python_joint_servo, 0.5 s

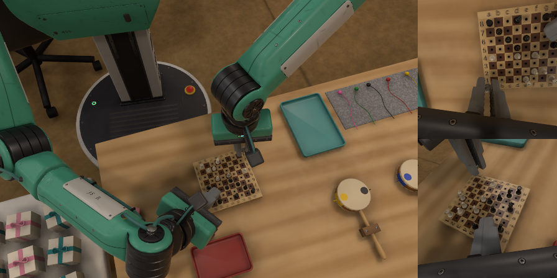R joints 58 -9 -49 59 -90 95 -76, 554 205 806, -54 58 -61, 73 68 1, 0. L joints -49 133 36 126 -86 62 60, 470 285 822, 6 11 -99, -12 -99 -12, 9. Torso joints 493. Camera 748 170 1472, -44 6 -90, 16 99 -1
right.servo_j([1.011, -0.149, -0.851, 1.028, -1.571, 1.663, -1.325])
right.gripper.move(0.000)
left.servo_j([-0.864, 2.321, 0.632, 2.205, -1.506, 1.084, 1.046])
left.gripper.move(0.009)
torso.move(0.493)

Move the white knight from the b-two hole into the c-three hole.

right.servo_j([1.008, -0.149, -0.858, 1.021, -1.580, 1.662, -1.327])
left.servo_j([-0.588, 1.832, 0.448, 2.425, -1.834, 1.086, 0.752])
left.gripper.move(0.007)
torso.move(0.491)
